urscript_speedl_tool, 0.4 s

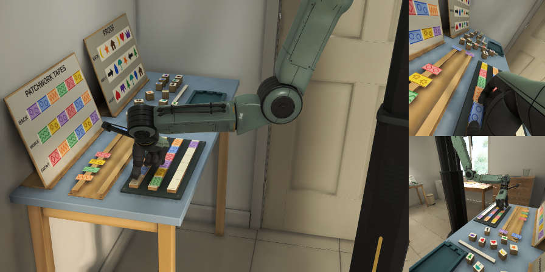R -159 750 1316, -18 98 7, 33 -1 94, 25, tips 22 25 128, 23 86 130, 8 52 84, -13 50 74. Base. Camera 1565, 1 43 90, 100 -3 0

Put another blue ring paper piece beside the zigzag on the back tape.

speedl(in_tool([0.003, -0.001, -0.019, -0.04, -0.08, -0.01]), a=5)
rq_move(192)
set_thumb([-0.001, 0.000, 0.000])
set_index([0.000, 0.000, 0.000])
set_middle([0.000, 0.000, 0.003])
set_ring([0.000, 0.000, 0.000])
set_base([0.000, 0.000, 0.000])
